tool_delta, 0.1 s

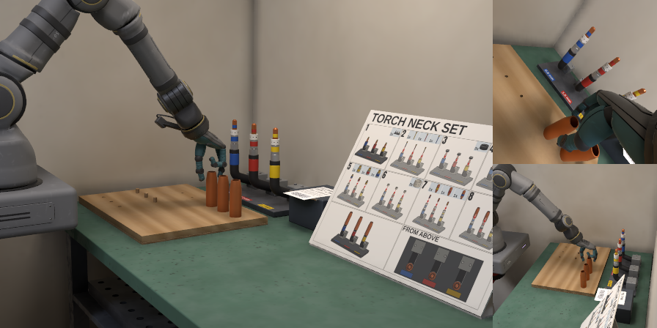R -79 303 1507, 0 100 0, 78 0 63, 25, tips 13 13 105, 13 65 105, 6 37 62. Base. Camera 396, 0 18 98, 100 -1 0

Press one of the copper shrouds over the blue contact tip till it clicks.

R501500510500500500494t500505500i500495500m500500500
